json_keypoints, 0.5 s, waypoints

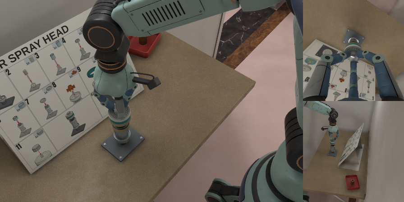R 396 107 172, 0 0 -100, 29 96 0, 19, tips 0 -18 146, 15 8 146, -15 9 146. Base. Camera 105 475 790, 29 -54 -79, -88 -48 0
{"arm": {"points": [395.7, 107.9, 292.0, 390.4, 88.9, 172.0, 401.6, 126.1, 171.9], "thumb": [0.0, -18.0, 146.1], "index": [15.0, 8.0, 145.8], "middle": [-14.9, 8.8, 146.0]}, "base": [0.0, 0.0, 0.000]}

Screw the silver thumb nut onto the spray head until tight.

{"arm": {"points": [395.9, 107.8, 291.9, 384.2, 106.2, 171.9, 407.9, 109.1, 171.9], "thumb": [0.0, -7.6, 141.4], "index": [1.4, 0.9, 138.8], "middle": [-1.5, 0.1, 138.8]}, "base": [0.1, 0.0, 0.000]}
